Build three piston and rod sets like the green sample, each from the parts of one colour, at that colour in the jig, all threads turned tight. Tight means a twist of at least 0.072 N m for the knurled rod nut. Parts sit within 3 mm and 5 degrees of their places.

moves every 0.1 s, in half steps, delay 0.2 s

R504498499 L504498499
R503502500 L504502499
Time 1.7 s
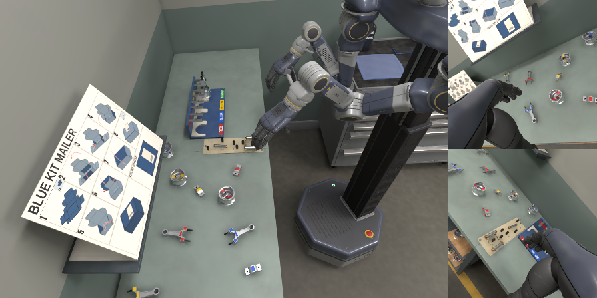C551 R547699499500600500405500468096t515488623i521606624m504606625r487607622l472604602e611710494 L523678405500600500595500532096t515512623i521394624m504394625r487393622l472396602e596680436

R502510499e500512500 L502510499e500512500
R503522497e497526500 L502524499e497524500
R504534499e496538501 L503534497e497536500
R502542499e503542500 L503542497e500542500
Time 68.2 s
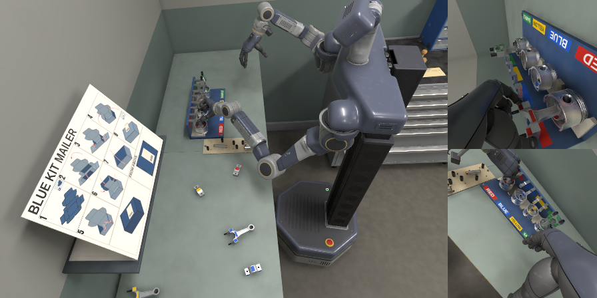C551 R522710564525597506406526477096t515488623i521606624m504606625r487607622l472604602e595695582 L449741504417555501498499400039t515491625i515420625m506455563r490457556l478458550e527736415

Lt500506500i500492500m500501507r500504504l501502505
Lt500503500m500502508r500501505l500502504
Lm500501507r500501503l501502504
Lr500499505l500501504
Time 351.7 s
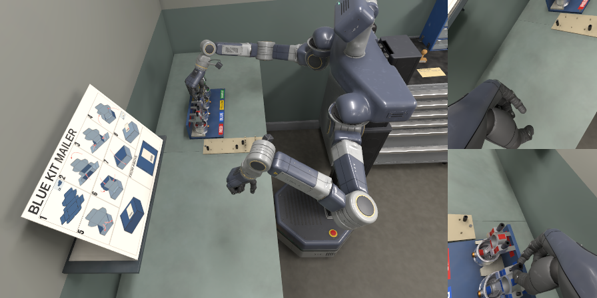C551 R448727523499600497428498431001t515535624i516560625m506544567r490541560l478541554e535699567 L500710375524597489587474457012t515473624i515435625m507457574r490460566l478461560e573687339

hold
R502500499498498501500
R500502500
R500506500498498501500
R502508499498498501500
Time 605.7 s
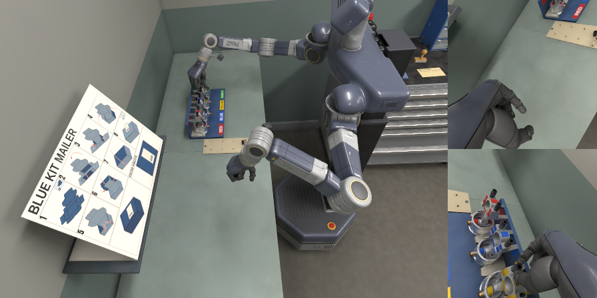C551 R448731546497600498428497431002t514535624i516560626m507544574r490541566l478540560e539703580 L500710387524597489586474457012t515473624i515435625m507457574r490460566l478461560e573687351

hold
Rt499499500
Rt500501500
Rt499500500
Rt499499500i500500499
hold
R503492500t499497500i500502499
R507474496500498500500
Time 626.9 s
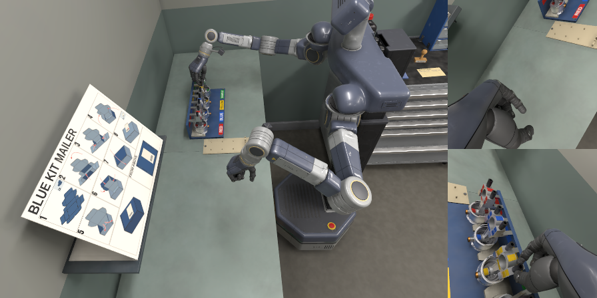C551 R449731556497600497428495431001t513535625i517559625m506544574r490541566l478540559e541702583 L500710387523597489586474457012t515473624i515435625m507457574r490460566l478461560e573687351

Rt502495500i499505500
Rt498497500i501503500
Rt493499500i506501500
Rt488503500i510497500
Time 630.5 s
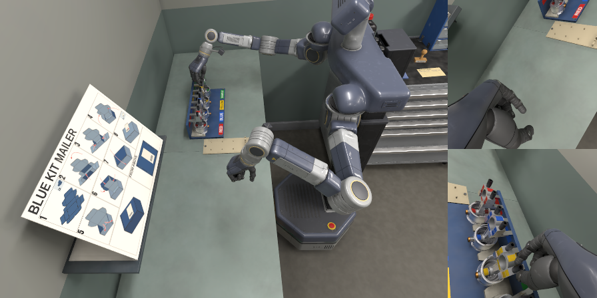C551 R449731556497600497428495431000t509537625i520557626m506544574r490541566l478540559e541702583 L500710387523597489586474457012t515473624i515435625m507457574r490460566l478461560e573687351

hold
Rt503499500i499501500
Rt502496500i499504500
Ri499505500
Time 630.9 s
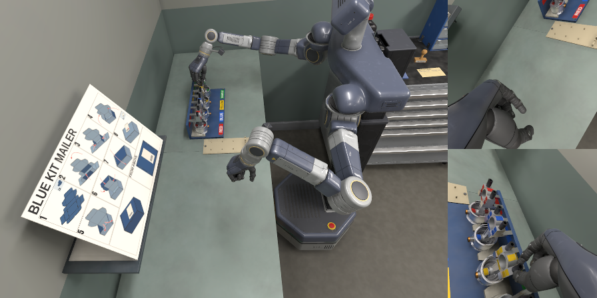C551 R449731557496600497428495431002t514535625i516559626m506544574r490541566l478540559e541702583 L500710387523597489586474457012t515473624i515435625m507457574r490460566l478461560e573687351

Rt497497500i502503500
Rt492500500i507501500
Rt488504500i510497500
Rt490506500i510495500
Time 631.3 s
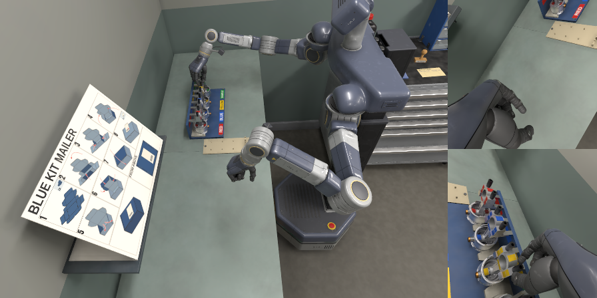C551 R449731556497600497428495431008t514531625i517563626m506544574r490541566l478540559e541702583 L500710387523597489586474457012t515473624i515435625m507457574r490460566l478461560e573687351

Rt496507499i505494499
Rt502508499i499493499
Rt506508499i495492498
Rt507505500
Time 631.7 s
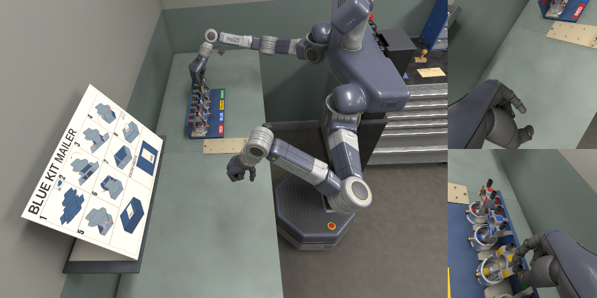C551 R449731556497600497428495431000t504537625i527558625m506544574r490541566l478540559e541702583 L500710387523597489586474457012t515473624i515435625m507457574r490460566l478461560e573687351

Ri497496499
Rt507503499
Ri497496499
Rt508503498i497496498
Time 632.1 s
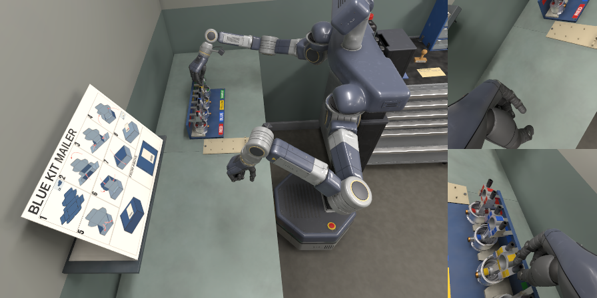C551 R449731556496600497428495431000t506539625i523556626m506544574r490541566l478540559e541702583 L500710387523597489586474457012t515473624i515435625m507457574r490460566l478461560e573687351

Rt508504499i496496498
Rt509505499i496496498
Rt508506498i496495498
Rt507507498
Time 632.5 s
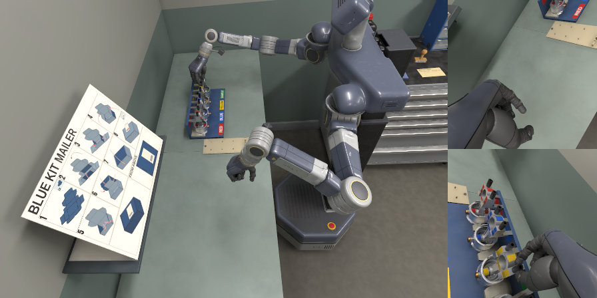C551 R449731556497600497428495431000t510536625i520558626m506544574r490541566l478540559e541702583 L500710387523597489586474457012t515473624i515435625m507457574r490460566l478461560e573687351

Rt503500500i498501500
Rt502497500i499503500
Rt502496500i499505500
Rt500497500i501504500
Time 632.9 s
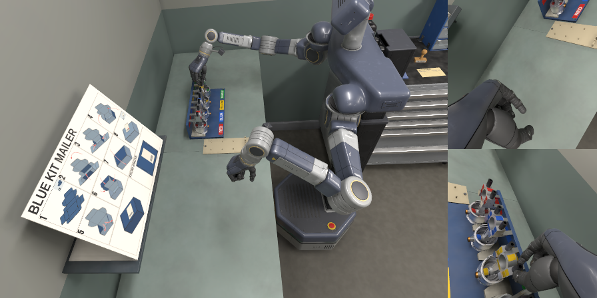C551 R449731557497600497428495431003t514534625i516560626m506544574r490541566l478540559e541702583 L500710387523597489586474457012t515473624i515435625m507457574r490460566l478461560e573687351

Rt494499500i505502500
Rt489502500i510498500
Rt488505500i511495500
Rt493506499i507494499
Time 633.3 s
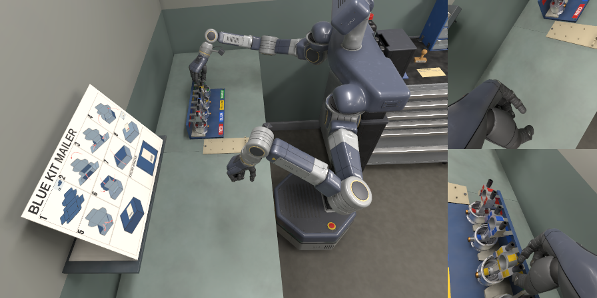C551 R449731556497600497428495431008t512531625i519563626m506544574r490541566l478540559e541702583 L500710387523597489586474457012t515473624i515435625m507457574r490460566l478461560e573687351

Rt500508499i501493499
Rt505508499i496492499
Rt507508499i495492498
Rt507504500i497496499
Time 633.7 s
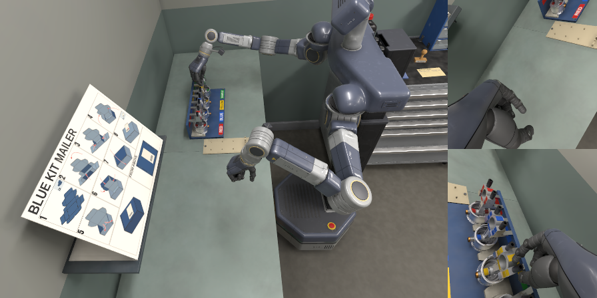C551 R449731556497600497428495431000t503537625i527557625m506544574r490541566l478540559e541702583 L500710387523597489586474457012t515473624i515435625m507457574r490460566l478461560e573687351

Ri497497499
Rt507503499
Rt507503499i496497498
Rt508504498i496496498
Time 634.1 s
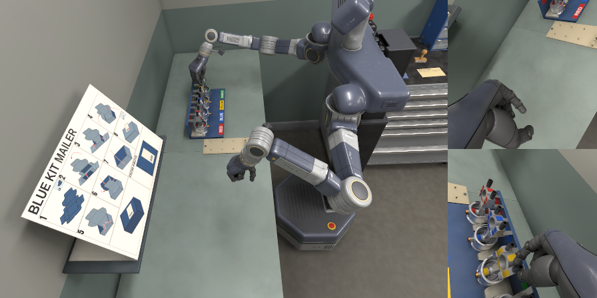C551 R449731556496600497428495431000t506539625i524555626m506544574r490541566l478540559e541702583 L500710387523597489586474457012t515473624i515435625m507457574r490460566l478461560e573687351

Rt509505498i496496498
Rt508506498i496495498
Rt508507498
hold
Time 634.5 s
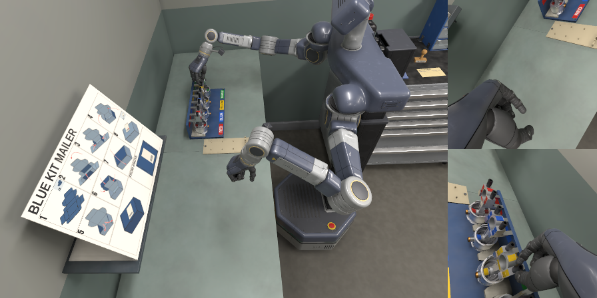C551 R449731556497600497428495431001t511536625i518558626m506544574r490541566l478540559e541702583 L500710387523597489586474457012t515473624i515435625m507457574r490460566l478461560e573687351

Rt503499500i500502500
Rt502496500i500505500
Rt501496500
Rt496497500i503503500
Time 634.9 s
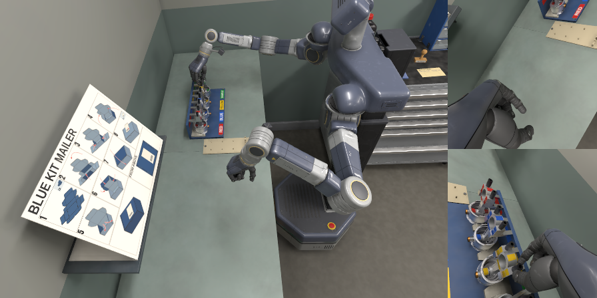C551 R449731557497600497428495431003t515534625i516560626m506544574r490541566l478540559e541702583 L500710387523597489586474457012t515473624i515435625m507457574r490460566l478461560e573687351

Rt491501500i508499500
Rt488504500i511496500
Rt491507500i509494500
Rt497507499i503494499
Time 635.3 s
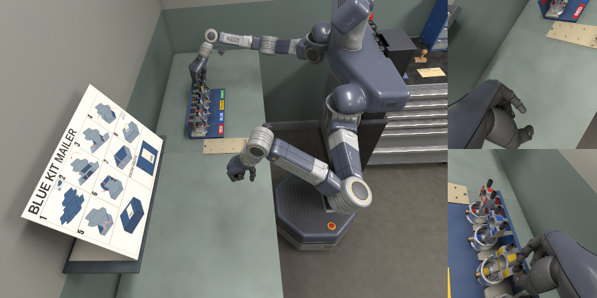C551 R449731556497600497428495431007t510532625i521563626m506544574r490541566l478540559e541702583 L500710387523597489586474457012t515473624i515435625m507457574r490460566l478461560e573687351

Rt503508499i498493499
Rt506508499i495492498
Rt506504500i496495499
Rt506503500
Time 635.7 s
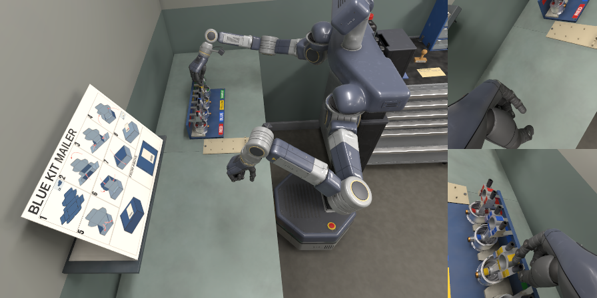C551 R449731556497600497428495431000t505540625i526555625m506544574r490541566l478540559e541702583 L500710387523597489586474457012t515473624i515435625m507457574r490460566l478461560e573687351

Ri498497499
Rt507503499i497497499
Rt508503498i496497498
Rt508504498i495496498
